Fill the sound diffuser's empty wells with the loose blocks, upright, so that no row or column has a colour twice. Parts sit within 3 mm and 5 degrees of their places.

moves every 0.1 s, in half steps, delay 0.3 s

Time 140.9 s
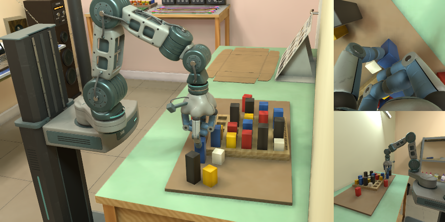C525 R511652512500600500526500597028t500476658i484500628m500522658r522500596e451552533

R512404513500516500500
R519410521500526500500
R525430526501534502500
R530456529501538502500
R530476531500538500500
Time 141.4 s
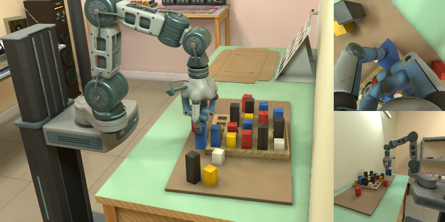C525 R513634514501600500534500594028t500476657i484500628m500523658r522500596e447551537

R528490531500538500500
R528496531500538500500e523502506
R528500529500538500500
R526502530500538500500
R526502530500538500500
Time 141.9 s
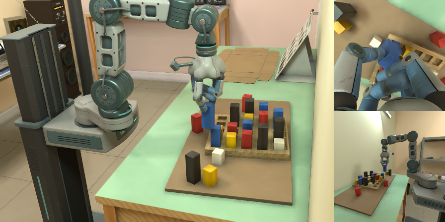C525 R520626521500600500561500579028t500476657i484500628m500523658r522500596e451551540

R528500531500538500500
R528500529500538500500
R528500529502538499500
R528502529502536499500
R528502529500538500500
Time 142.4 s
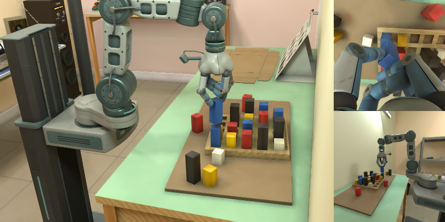C525 R527626529500600500584500553028t500476657i484500628m500523658r522500596e457552543

R528500531500538500500
R528502531499538498500
R528506529499538498500
R528512529500538500500
R528524529500538500500
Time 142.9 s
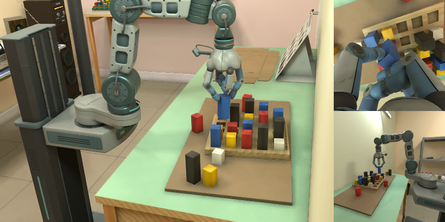C525 R534626537500600500598500521028t500476657i484500628m500523658r522500596e464552546

R525540528500536500500
R520560523500530500500
R515570516500520500500
R509560510499510498500
R503540503501504498500
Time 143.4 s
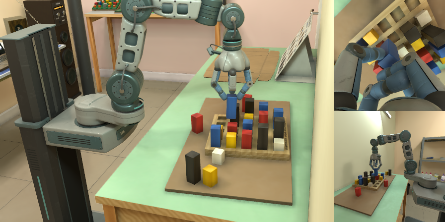C525 R542632545500600500599500487028t500476657i484500628m500523658r522500596e471553551

R498518501
hold
hold
hold
R500500500
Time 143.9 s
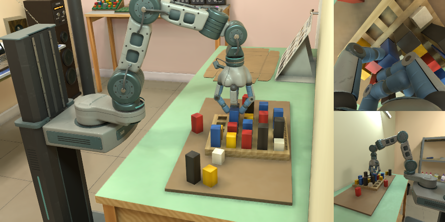C525 R544645547500600500597500477028t500476657i484500628m500523658r522500596e476555551

R500504500498500499500
R498510501496500495500
R498512501
R498510499
R499510498
R500512500
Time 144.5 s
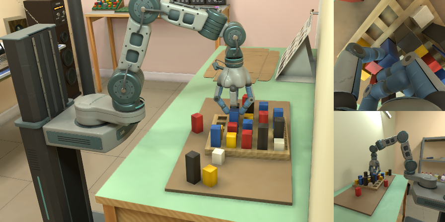C525 R544646547502600499597498477028t500476657i484500628m500523658r522500596e475554552

R500512500
R500510500
hold
hold
R500502500
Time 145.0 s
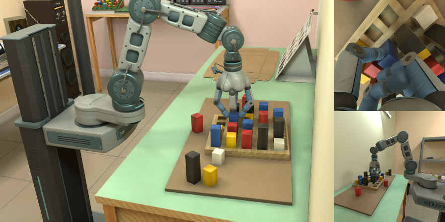C525 R543649547503600499597497477028t500476657i484500628m500523658r522500596e476555552

hold
Rt500494500m500506500
Rt500490500m500508500
Rt500488499m500507499
Rt500495500m500505500
Rt500503500m500501500
Rt500506501m500499500
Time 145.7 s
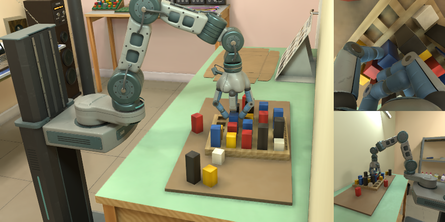C525 R543649547503600499597497477035t500472657i484500628m500526658r522500596e476555552

Rm500498500
hold
hold
hold
R495480489505502503500
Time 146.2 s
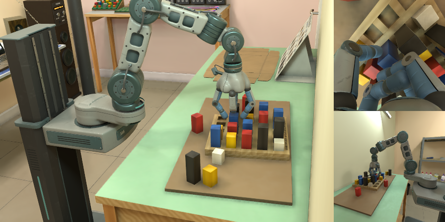C525 R543649547503600499597497477038t500471658i484500628m500529657r522500596e476555552

R488460474509506503500
R474458441516512499500
R462468415524516495500
R452482397527518492500
R449496394529518491500
R450514398528518489500
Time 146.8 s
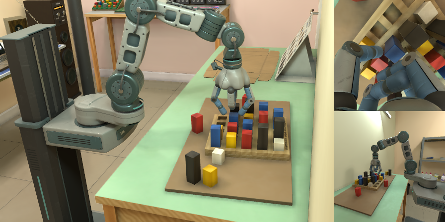C525 R540643539503600507596499471038t500471658i484500628m500528657r522500596e470554544

R454528403526518488500
R462548424520514492500
R474560447515510493500
R486554473507506496500
R493536490
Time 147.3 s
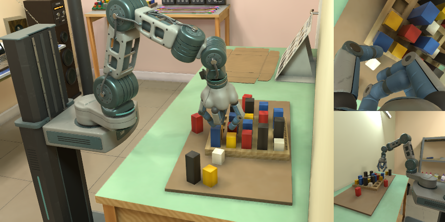C525 R529644516513595527590499457038t500471658i484500628m500528657r522500596e463555529

R498518499500500500500
hold
hold
hold
R502516499
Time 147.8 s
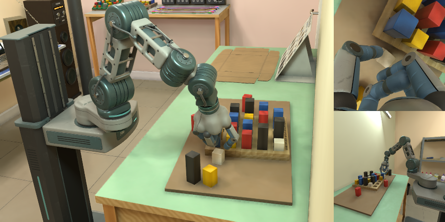C525 R525655509518593533588500453038t500471658i484500628m500528657r522500596e464558520

R502532499
R502534499
R500526500
hold
R500504500
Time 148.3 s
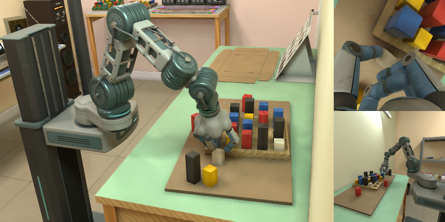C525 R525658508517593533588500453038t500471658i484500628m500528657r522500596e466559519

hold
hold
Rt500504500m500494500
hold
Rt500504500
hold
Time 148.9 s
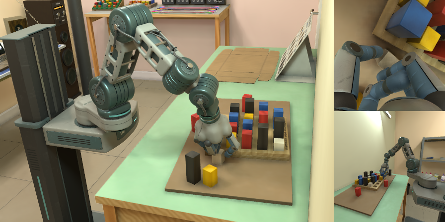C525 R525662508517593533588500453038t500471658i484500628m500528657r522500596e467560518

Rm500497500
Rt500503499m500495499
Rm500494499
Rt500504498m500493498
hold
Rt500505498m500493497
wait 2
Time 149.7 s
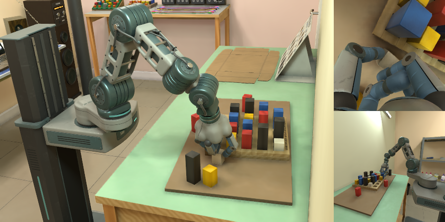C525 R525662508518593533588500453028t500475658i484500628m500522658r522500596e467560518

R499478502500502500500
R499452502
R500422508500506500500
R503406516500512500500e463480530
R505404530500520500500
R504416541500528500500
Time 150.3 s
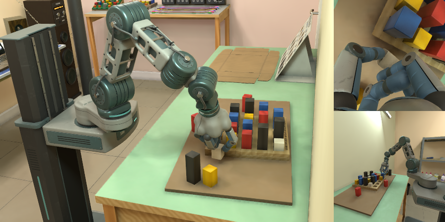C525 R525655509518593533588500452028t500476657i484500628m500522658r522500596e465558520

R505442551502534501500
R508466554502536501500
R507484552502536499500
R508496554500536500500
R506502555500536500500
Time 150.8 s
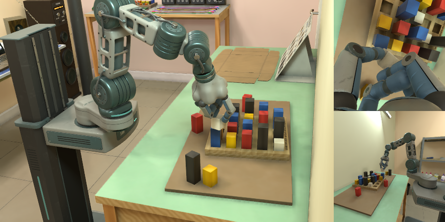C525 R526635518525593527574500433028t500476657i484500628m500522658r522500596e455553532

R508504554500536500500
R507504552500536500500
R508504554500536500500
R506502555500536500500
R506502555500536500500
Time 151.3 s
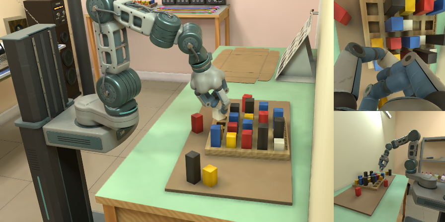C525 R529634532533593518548500412028t500476657i484500628m500522658r522500596e447551546

R506504555500536500500
R508506554500536500500
R508510554500536500500
R510518553500536500500
R510532553500536500500
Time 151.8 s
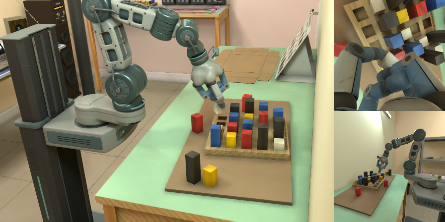C525 R531635546537593506516500401028t500476657i484500628m500522658r522500596e441553558

R507546552498536501500
R506560542498528501500
R505568530500518500500e547490509
R502558514500510500500e544492474
R499538504e531494457
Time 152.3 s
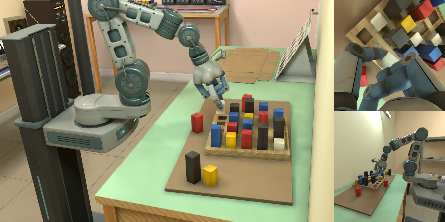C525 R533643560537593494483500401028t500476657i484500628m500522658r522500596e443553566

R498518499e516498470
R498506501
hold
hold
hold
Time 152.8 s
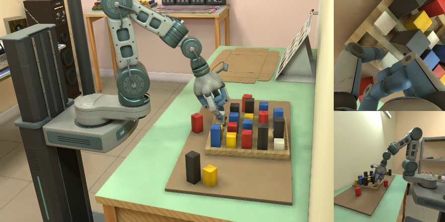C525 R533654562536593491477500403028t500476657i484500628m500522658r522500596e452551562

R502504499
R504508499
R504512499500502500500
R500512500e512498492
R498512501e511498488
R500516500e514500490
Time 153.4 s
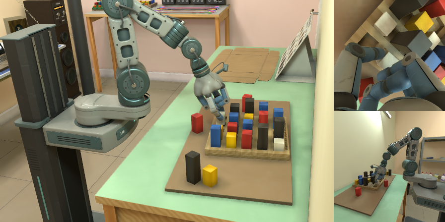C525 R534656562536593491477500403028t500476657i484500628m500522658r522500596e454551562

R500500500t500499501m500499499e499500502
Rt500498502
Rt500498502m500497499
Rm500496498
Rt500501499m500495498
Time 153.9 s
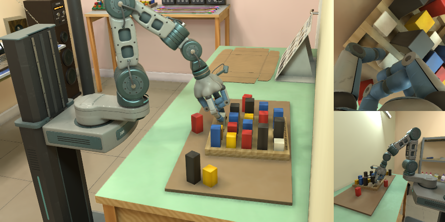C525 R534656562536593491476500403029t500475658i484500628m500523658r522500596e454551561

R501500502t500502498m500495498
Rt500507497m500495499
R501500502t500510496
Rt500513495
Rt500513496m500493498
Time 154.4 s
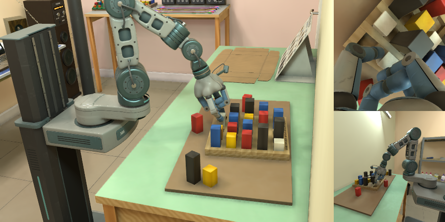C525 R534656562536593491476500403029t500474658i484500628m500522657r522500596e454551561

Rm500491497
Rt500508498m500486494
hold
hold
hold
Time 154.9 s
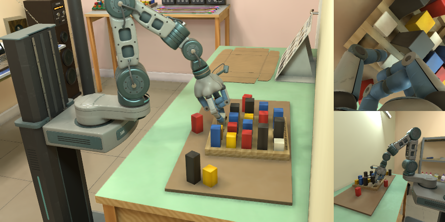C525 R534656563536593491477500403027t500481657i484500628m500527660r522500596e454551561

hold
R500494500
R500488500
hold
hold
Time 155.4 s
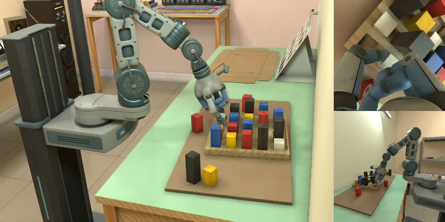C525 R534656563536593491476500403027t500480658i484500628m500526659r522500596e454551561

R500500500
hold
hold
R499504502498500499500
R499506504497502497500e505500494
R499508504e509500489
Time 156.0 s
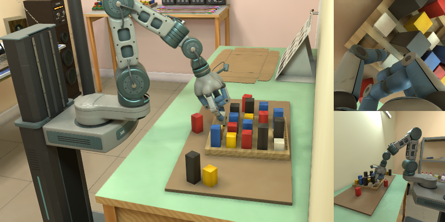C525 R534655563536593491476500403027t500480658i484500628m500526659r522500596e453551561

R500510500e512500490
R500512500e511500495
R500514500e511500497
R500500500e498500501
Rt500495501m500494498
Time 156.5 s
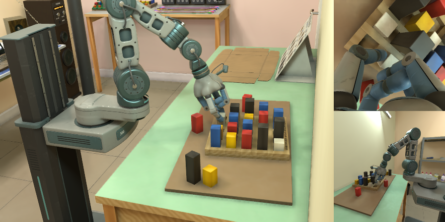C525 R534656563538592489475499403027t500481657i484500628m500527659r522500596e455551560

Rt500492501m500489495
Rt500490501m500486494
Rt500492500m500485493
Rt500498500m500487495
Rt500505499m500491498
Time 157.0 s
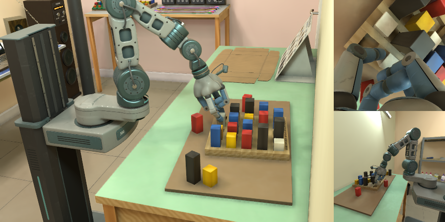C525 R534656563537592489475499403029t500476658i484500628m500524658r522500596e455551559

Rt500514498m500493500
Rt500517497m500494500
Rt500517496m500495500
Rt500519494m500493499
Rt500517492m500488495
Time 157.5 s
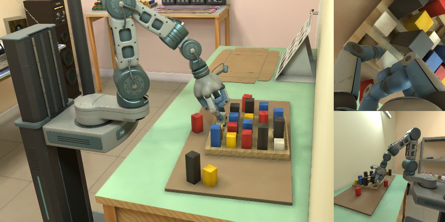C525 R534656563538592489475499403027t500474659i484500628m500520658r522500596e455551559

hold
hold
hold
hold
hold
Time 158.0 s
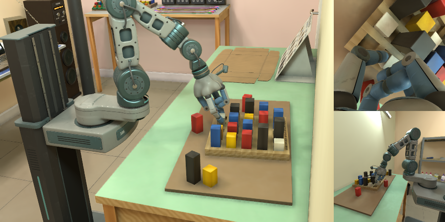C525 R534657563537592489476499403026t500485656i484500628m500530662r522500596e455551559

R500494500
R500490500
R500492500
hold
hold
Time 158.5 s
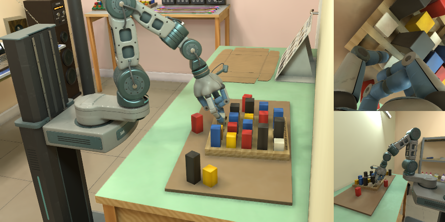C525 R534656563537592490475499403026t500485656i484500628m500530662r522500596e455551559

R500500500498500501500e505500494
R501500502490502501500e515498500
R502500506482504503500
R503500510478504504500e534500521
R502502508478504504500e535502521
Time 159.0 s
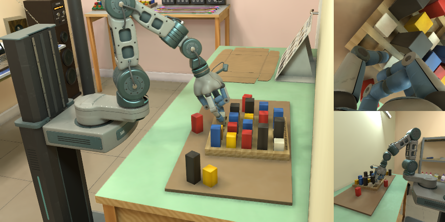C525 R534655563537592487475496403026t500485656i484500628m500530662r522500596e455551559

R501504502487502504500e527502513
R501506502
R502508499
R499510498
R500512500
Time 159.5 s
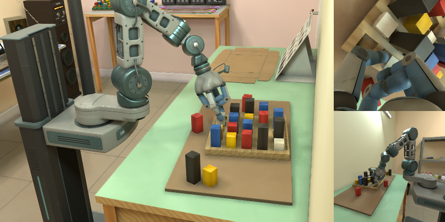C525 R534656564533591473473482405026t500485656i484500628m500530662r522500596e461551563

R500500500
hold
R499500498
hold
hold
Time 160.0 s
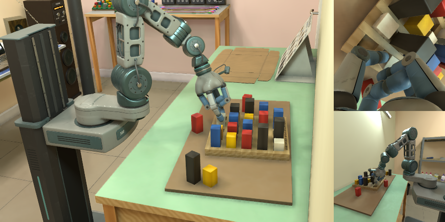C525 R535656564533590473473482405026t500485656i484500628m500530662r522500596e463551563

hold
R498496501
R498492501
R500492500
hold
hold
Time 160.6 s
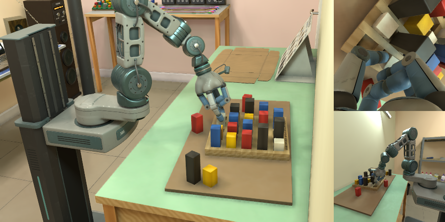C525 R534656564533591473473482405026t500485656i484500628m500530662r522500596e462551563

hold
hold
R498504501499506498500
R499508502499510496500e511502501
R501510502e512502498
R500510500499502498500e510502499
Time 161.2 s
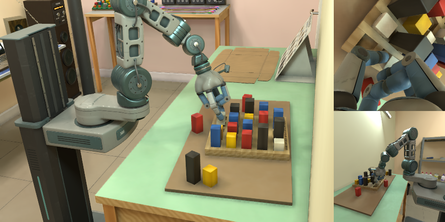C525 R534655564533591474473482405026t500485656i484500628m500530662r522500596e462551563

R500512500
R498514499
R499512498
R499510498
hold
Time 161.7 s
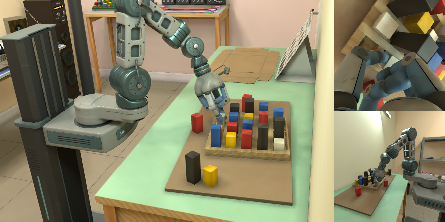C525 R534658565534590471469482407026t500485656i484500628m500530662r522500596e465552563

hold
hold
Rt500488500m500505498
Rt500491498m500507499
R500502500t500491497
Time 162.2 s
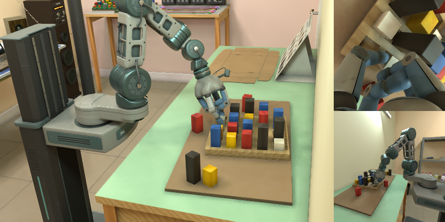C525 R534660565534590471469482407026t500486656i484500628m500530662r522500596e465552564

Rt500491500m500502498
Rt500495502m500495497
Rt500497503m500493497
Rt500500503
Rm500496499
